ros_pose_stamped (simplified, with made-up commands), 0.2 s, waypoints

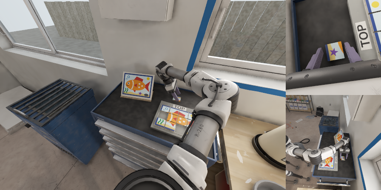R 810 -157 990, -14 -56 -81, -97 25 0, 61. Base. Camera 253 11 1467, 74 9 -66, 13 -99 0
pose: {position: {x: 0.8099, y: -0.1569, z: 0.9897}, orientation: {x: 0.584, y: -0.752, z: 0.188, w: 0.241}}
gripper: {position: 0.0609}
base: {forward: 0.0000, left: 0.0000, turn_left: 0.000}

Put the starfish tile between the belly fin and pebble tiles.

pose: {position: {x: 0.8098, y: -0.1570, z: 0.9837}, orientation: {x: 0.581, y: -0.755, z: 0.187, w: 0.241}}
base: {forward: -0.0005, left: -0.0001, turn_left: 0.000}
